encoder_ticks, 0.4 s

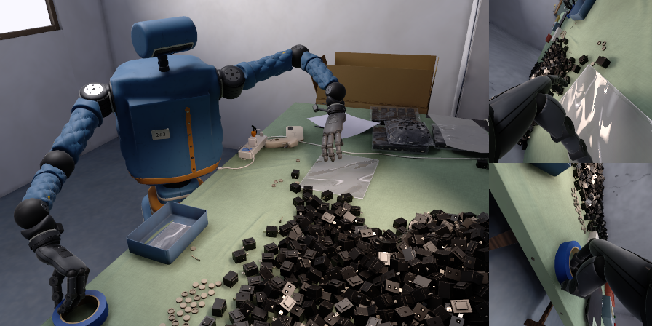R joints 78 27 -33 42 -117 56 106, 813 -365 772, 43 -28 -86, 54 84 0, 11, tips 16 26 124, 24 54 125, 6 54 124, -13 55 121. L joints 61 107 -62 110 122 -35 -63, 466 523 827, 25 18 -95, -69 72 -5, 96, tips 16 30 113, 31 -122 113, 6 -123 114, -20 -123 111. Torso joints 194. Camera 1553 -164 1420, -85 27 -44, 32 94 -5
2934,2357,1671,2522,715,2682,3253,11,16,26,124,24,54,125,6,54,124,-13,55,121,2746,3270,1340,3296,3433,1647,1331,96,16,30,113,31,-122,113,6,-123,114,-20,-123,111,194

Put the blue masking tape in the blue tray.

2969,2382,1682,2579,794,2814,3165,0,21,57,113,23,37,118,6,47,120,-13,50,120,2746,3270,1339,3296,3433,1647,1331,96,16,30,113,31,-122,113,6,-123,114,-20,-123,111,194
